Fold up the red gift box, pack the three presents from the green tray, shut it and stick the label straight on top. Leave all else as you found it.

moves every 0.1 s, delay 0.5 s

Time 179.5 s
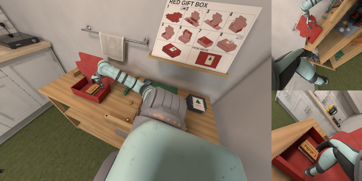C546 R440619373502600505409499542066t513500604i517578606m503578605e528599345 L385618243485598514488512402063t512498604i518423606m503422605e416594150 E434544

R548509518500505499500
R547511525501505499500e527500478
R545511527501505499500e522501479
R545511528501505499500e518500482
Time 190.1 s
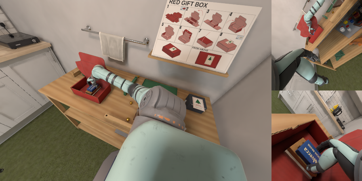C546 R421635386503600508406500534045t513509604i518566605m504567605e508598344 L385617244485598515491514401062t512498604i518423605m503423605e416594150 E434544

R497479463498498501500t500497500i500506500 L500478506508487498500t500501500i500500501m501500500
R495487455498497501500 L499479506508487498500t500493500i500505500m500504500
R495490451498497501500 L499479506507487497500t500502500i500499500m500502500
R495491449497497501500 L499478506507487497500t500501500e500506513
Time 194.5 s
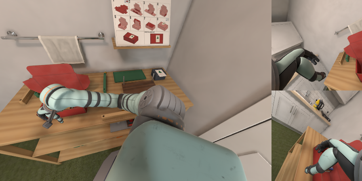C546 R412606298494600496402494517059t513504605i518575605m504574605e489605330 L380568262469582549581550468036t513485604i518436605m503437605e418598180 E434544

B538540422
B536538425
B534537429
B533535432
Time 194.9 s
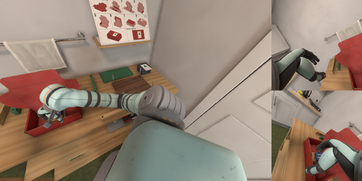C546 R412606298494600496402494517059t513504605i518575605m504574605e489605331 L380568262469582549581550468036t513485604i518436605m503437605e419598181 E434544

B531533436
B528530441
B525528447
B522525452
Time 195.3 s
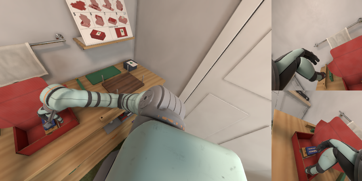C546 R412606298494600496402494517059t513504605i518575605m504574605e490605331 L380568262469581549581550468036t513485604i518436605m503437605e418598181 E434544

B519522458
B516519464
B514516471
B511512478
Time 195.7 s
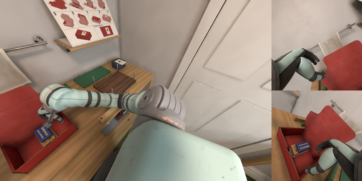C546 R413606298494600496402495517059t513504605i518575605m504574605e490605330 L381568262469582549581550468036t513485604i518436605m503437605e418598181 E434544

B507508484
B504505491
hold
hold
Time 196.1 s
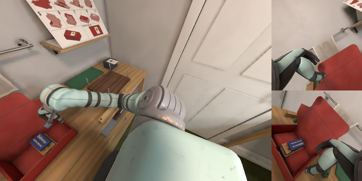C546 R413606298494600496402494517059t513504605i518575605m504574605e490605330 L381568262469582549581550468036t513485604i518436605m503437605e416598181 E434544

hold
hold
hold
hold
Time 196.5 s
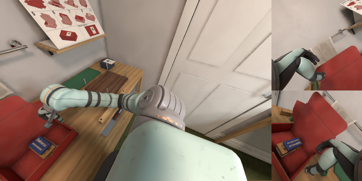C546 R413606298494600496402494517059t513504605i518575605m504574605e491605329 L381568262469582549581550468036t513485604i518436605m503437605e415598182 E434544

hold
hold
hold
E512501
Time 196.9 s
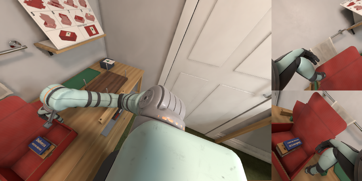C546 R412606298494600496402494517059t513504605i518575605m504574605e490605329 L380568262469582549581550468036t513485604i518436605m503437605e414598182 E434544

E536503
E569506
E601509
E626511
E640513
E644513
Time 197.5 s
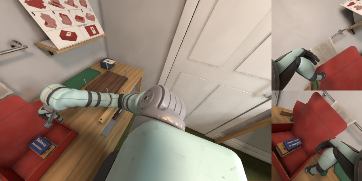C546 R413606299494600496402494518059t513504605i518575605m504574605e491605329 L381568263470582549580550467036t513485604i518436605m503437605e414598182 E435544

E635512
E614510
E583508
E549505
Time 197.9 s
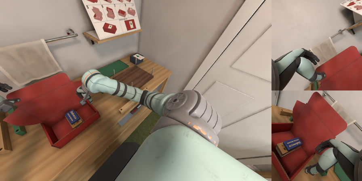C549 R445605327493600499415494553059t513504605i518575605m504574605e528604326 L401567305490582557563550440036t513485604i518436605m503437605e402597218 E456546

hold
hold
hold
hold
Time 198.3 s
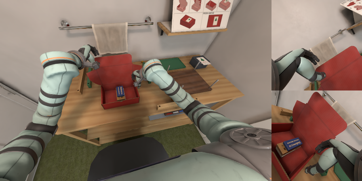C554 R508604342493600503459494591059t513504605i518575605m504574605e577603295 L461566349524582553518550415036t513485604i518436605m503437605e413596276 E490549

hold
hold
R489513486503506502500t499504500i500496500m500497500 L503498511500501500500
R478528473506512504500t499505500i500494500m500495500 L505498521500502500500
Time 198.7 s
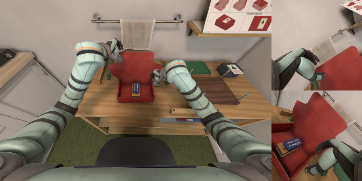C555 R527603340494600504475494597059t513504605i518575605m504574605e587602282 L481565354532582548504550413036t513485604i518436605m503437605e421595290 E500550

R475533469507514504500 L503498515
R476530471507514504500t500505500i500495500m500495500
R485517481505509503500t501500500i500499500m499500500 L500498499501500500500
R495504493t500504500i500496500m500499500
Rt500501500i500499500m500499500
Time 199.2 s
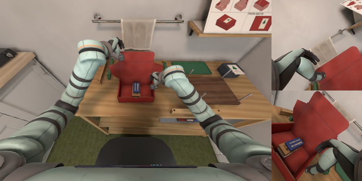C555 R524608336492599508482491598056t513505605i518573605m504573605e586605279 L482565358533582548502550413036t513485604i518436605m503437605e422594291 E500550

Rt500503500i500498500 L500499500
Rt500507500i500496500m500496500
Rt500501500i500501500m500499500
R501498498
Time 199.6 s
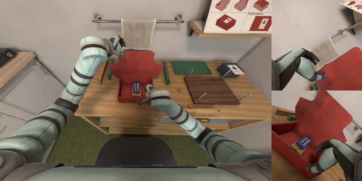C555 R516618327489598518498482598047t513509605i518568605m503569605e580615267 L483565360533581548502550413036t513485604i518436605m503437605e422593293 E500550

R501498498 L500497498
hold
hold
hold
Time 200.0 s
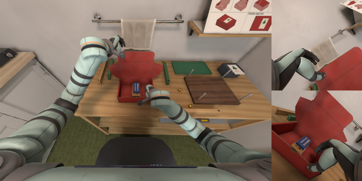C555 R516618327489598517498483598040t513513605i518565605m504567605e580615266 L483565360533581548502550413036t513485604i518436605m503437605e422593292 E500550

R500511499t500505500i500495500m500495500 L504509505t500496500i500505500m500505500
R499523500 L508519511
R500526500500499500500i500495500m500495500e513497497 L510521511t500496500i500505500
R500523499t500504500i500495500m500495500e511497498 L508517509t500496500i500505500m500505500
R500515499t500504500i500495500m500495500e506499498 L505509505i500505500m500504500
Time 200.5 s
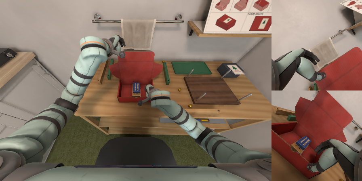C555 R516618327489598517498483598043t513512605i518567605m504567605e580615266 L483565360533581548502550413036t513485604i518436605m503437605e422593293 E500550

R500507499t500504500i500495500m500495500e503499499 L501502501t500497500i500505500m500504500
Rt500505500i500495500m500495500 Lt500497500i500505500m500505500
Rt500505500i500495500m500495500 Lt500497500i500505500
R500499499t500505500i500495500m500495500 Lt500496500i500505500m500505500
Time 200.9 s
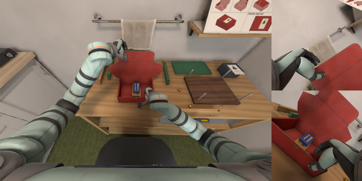C555 R516626327489598517498483598034t513516605i518563605m504563605e584615265 L485572364533581548502550413028t513482604i518441605m503441605e423595292 E500550

Rt500505500i500495500m500495500 Lt500496500i500505500m500505500
Rt500505500i500495500m500495500 Lt500496500i500505500m500505500
Rt500505500i500495500m500495500 Lt500496500i500506500m500505500
Rt500505500i500495500m500495500 Lt500496500i500506500m500505500
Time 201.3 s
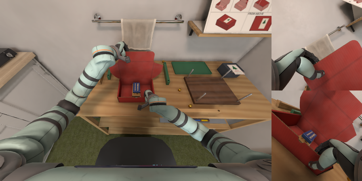C555 R516631327489598517497483598025t513520605i518557605m504557605e585615264 L486575366533581548502550413020t513479604i518446605m503446605e423595291 E500550

Rt500505500i500495500m500495500 L500498496501500499500t500496500i500505499m500505500
R500500499t500505500i500495500m500495500 L500500486508500500500t499498500i500502499m500504500
R500501499t500505500i500495500m500495500 L500502477515500500500t501487496i499511496m500503498
Ri500496500 L500503479518500500500t503474488i498518491m501506495
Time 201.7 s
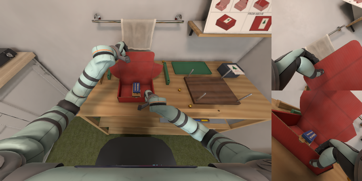C555 R516631327489598517497483598013t513526605i518551605m504551605e585615264 L486575366533581548502550413010t513474604i518452606m503452605e423595291 E500550

Rt501514494i499491496m500496497 L500503486518500500500t505466480i497525485m501509493e487514480
Rt503527486i498482490m500491494 L500505490517500500500e488511481
Rt505535477i497476484m501487491 L500506491517500500500t504467481i497525486m500509495e490512480
R500499499t505534478i498477485 L500509489516500500500t504469482
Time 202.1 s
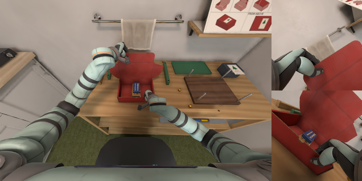C555 R516632327489598517497483598002t513531605i518546606m504545605e585615264 L486575364533579552502554416003t513472605i518456606m503457605e422597289 E500550

Ri498476486m502486492 L500512488515500500500
Rt505533480 L500515489513500500500
Ri498475486 L500517491512500500500m498511494
L501519493510500501500
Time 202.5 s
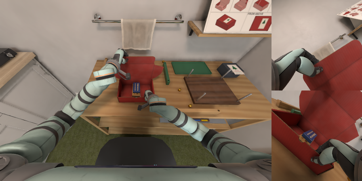C555 R516632327489598517497483598000t513534604i518544606m503544605e586615264 L487576358533563570502574433000t514468603i518457605m503459603e417604280 E500550

L501520496507500501500
L500519498505500500500e502508485
L500516499504500500500e502506489
L500514501e503504492
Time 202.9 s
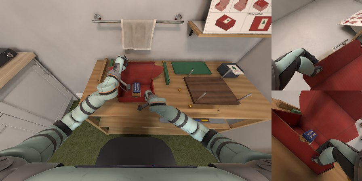C555 R516632327489598517497483598000t513535604i517544605m503545605e586615264 L487579353533546583502587451000t514467603i518458605m507458604e415611270 E500550

L500512502e502503495
Lt506468481i497522487m502514492e501501498
Lt506467480i497523486m502514493
L500506503
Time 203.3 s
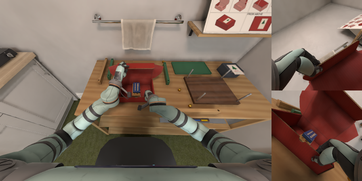C555 R516632328489598517497483598000t513535604i518544605m503544605e586615265 L487586351533535588501593463000t513468604i518459605m503457604e416615262 E500550

hold
hold
L501509499496500500500t502482493i498513494m500508497
L501513496493500500500t500501500i500501500m500501500
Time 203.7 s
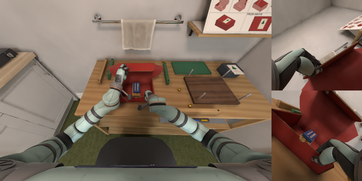C555 R516632328489598517497482598000t513535604i518544605m503544605e586615265 L487588351532532589501594466000t512468604i518459605m502454605e417617260 E500550

L501515497491500500500i500499500m500500499
L501515501490500500500t501501499i499500499m500501499
L501512502490500500500t501499499i499500499m500503498
L501512501489501500500t501499499i500496500m500504498
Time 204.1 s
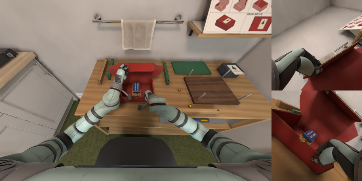C555 R516632328489598517497482598000t513535604i518544605m503544605e586615265 L487589351532532589501594466000t513468604i518458605m503454605e417617260 E500550

L501512501490501500500t502503499i500486499m501501497
L501511502491500500500t501511500i500480500m501495497
L500510503491500500500t501516501i500481500m501487498
L500509503492500500500t500518501i500479499m501480498
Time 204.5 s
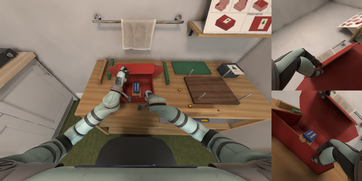C555 R516632328489598517497483598000t513535604i518544605m503544605e586615265 L487593349532539586501591459010t511474605i519456606m503446607e417617258 E500550

L500508502493500500500t500512500m501483498
L500506502495500500500m501488498
L500503502497500500500m500495500
Lm499500501
